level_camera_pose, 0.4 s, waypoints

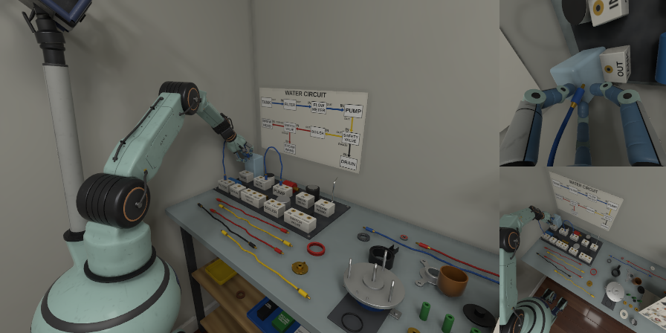R -41 453 1265, 42 79 44, -91 39 16, 26, tips 0 -21 147, 18 10 146, -18 11 146. Base. Camera 590, -2 38 93, 100 5 0
R490613566542579544409539516026t500500500i500500500m500500500 B500500500

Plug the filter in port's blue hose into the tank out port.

R491613567545576547411541518026t500501499m501500500
